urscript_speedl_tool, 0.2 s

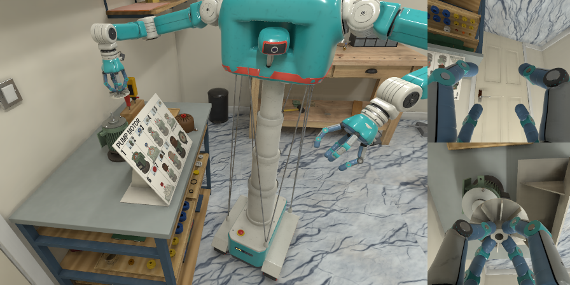R -408 386 979, 0 100 0, 58 0 -82, 15, tips 0 -14 121, 14 0 121, 0 14 122, -14 0 122. L 298 411 529, -67 71 -18, 67 49 -55, 70, tips 0 42 123, 42 0 123, 0 -41 123, -42 0 123. Base. Camera 1528, -2 56 83, 100 3 0

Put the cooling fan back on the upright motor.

speedl(in_tool([-0.123, -0.043, 0.145, 0.00, 0.02, -0.07]), a=5) # right
rq_move(255) # right
set_thumb([0.000, 0.000, 0.000]) # right
set_index([0.000, 0.000, 0.000]) # right
set_middle([0.000, 0.000, 0.000]) # right
set_ring([0.000, 0.000, 0.000]) # right
speedl(in_tool([0.008, 0.004, -0.009, 0.00, 0.00, 0.00]), a=5) # left
rq_move(114) # left
set_thumb([0.000, 0.000, 0.000]) # left
set_index([0.000, 0.000, 0.000]) # left
set_middle([0.000, 0.000, 0.000]) # left
set_ring([0.000, 0.000, 0.000]) # left
set_base([-0.006, 0.000, 0.00])
